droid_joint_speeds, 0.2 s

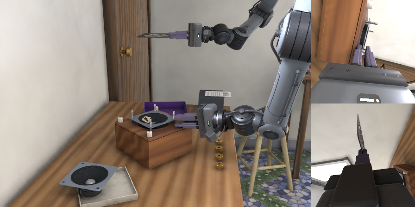R joints 20 43 -75 116 51 -18 117, 505 -100 345, 95 32 0, 0 0 -100, 1. L joints 15 50 -98 86 72 -5 -33, 397 290 124, 97 -20 -17, 17 -3 99, 12. Torso joints 608. Base. Camera 219 1211 508, 25 -91 -33, -97 -26 -2

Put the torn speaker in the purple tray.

[0.00, 0.00, 0.00, 0.00, 0.00, 0.00, 0.00, 1.00, 0.03, -0.03, 0.03, -0.03, -0.06, -0.02, 0.02, 0.87, 0.000, 0.000, 0.000, 0.00]
